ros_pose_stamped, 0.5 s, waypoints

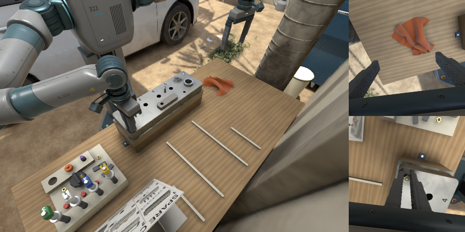R 550 -224 948, 0 0 -100, -100 -7 0, 16. L 544 447 1040, 0 0 -100, -18 -98 0, 128. Base. Camera 918 -356 1482, -43 43 -79, 70 72 1
right_pose: {position: {x: 0.5497, y: -0.2237, z: 0.9481}, orientation: {x: 0.730, y: -0.683, z: 0.001, w: 0.000}}
right_gripper: {position: 0.0159}
left_pose: {position: {x: 0.5444, y: 0.4472, z: 1.0397}, orientation: {x: -0.996, y: 0.092, z: 0.000, w: 0.000}}
left_gripper: {position: 0.1276}
base: {forward: 0.0000, left: 0.0000, turn_left: 0.000}

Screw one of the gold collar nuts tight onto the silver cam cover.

right_pose: {position: {x: 0.5489, y: -0.2231, z: 0.9480}, orientation: {x: 0.770, y: -0.638, z: -0.003, w: 0.002}}
right_gripper: {position: 0.0309}
left_pose: {position: {x: 0.5443, y: 0.4476, z: 1.0395}, orientation: {x: -0.996, y: 0.092, z: 0.000, w: 0.000}}
base: {forward: -0.0001, left: 0.0001, turn_left: 0.000}
